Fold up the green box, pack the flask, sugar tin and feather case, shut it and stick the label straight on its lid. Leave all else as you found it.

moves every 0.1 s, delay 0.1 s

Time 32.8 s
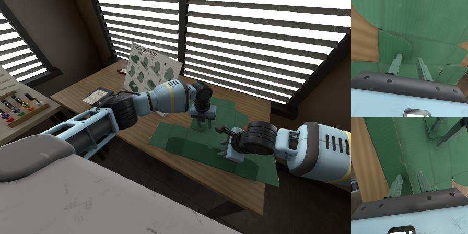C548 R548625313485593533536474589040e616555251 L539631348524597491591475466040e457573320 E522548

R495487481495496512491
R494489475494497515500
R493495473493498516484e515503478
R494501471493498515500
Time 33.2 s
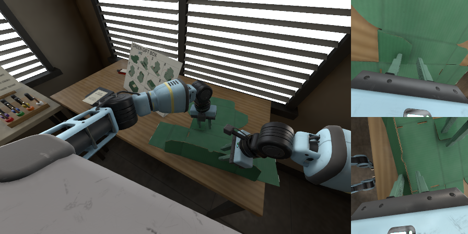C548 R545621303465591523536490593018e623556242 L539631348524597491591475466040e456573320 E522548

R496503474494499513500
R498503484496500508500
R499501495499500503500
R499500500
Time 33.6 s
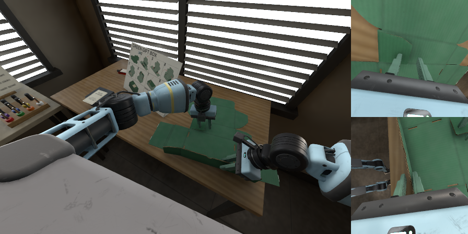C548 R544622295453587518535500594018e626558235 L539631348524597491591475466040e456573320 E522548

R500500501500500500482
hold
hold
hold
